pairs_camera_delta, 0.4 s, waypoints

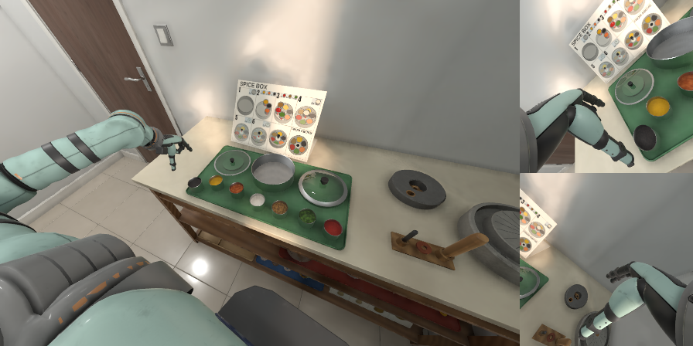R 370 -175 175, 6 68 73, 52 -64 56, 81, tips 13 -10 103, 18 89 104, 3 90 105. L -271 -52 606, 6 68 73, -31 71 -64, 61, tips 13 11 103, 13 -89 104, 5 -36 63. Base. Head 32 42. Camera 567, -6 -68 -73

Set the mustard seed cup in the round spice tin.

R: position x=+0 y=+0 z=+0 | L: position x=+7 y=+75 z=+80 rotation rx=-0.3 ry=-2.8 rz=-3.1 grip=-10 thumb thumb_x=+0 thumb_y=-7 thumb_z=+2 index index_x=-1 index_y=+7 index_z=+1 middle middle_x=+0 middle_y=+0 middle_z=+0 | base forward=+0 left=+0 turn_left=+0.0
